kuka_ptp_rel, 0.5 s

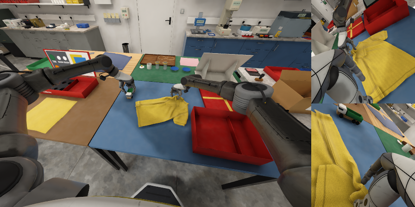R joints 77 28 -87 56 106 -36 -24, 803 -53 36, 0 0 -100, 54 84 0, 22, tips 14 24 134, 17 77 135, 7 47 80, -11 44 71. L joints 62 68 -58 99 108 -59 -38, 653 273 173, 0 0 -100, -27 96 0, 21, tips 14 -24 134, 16 -77 135, 7 -47 80, -11 -43 71. Torso joints 749. Base. Head 9 46. Camera 137 14 629, 69 10 -72, 15 -99 0

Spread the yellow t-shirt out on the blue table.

R: PTP_REL {A1 5.91, A2 4.40, A3 -8.65, A4 9.73, A5 -3.23, A6 5.90, A7 15.70}
R: GRIP(21.3)
L: PTP_REL {A1 0.14, A2 0.09, A3 0.09, A4 0.03, A5 0.13, A6 -0.17, A7 0.06}
L: GRIP(21.3)
SET_torso({t1 -2.2})
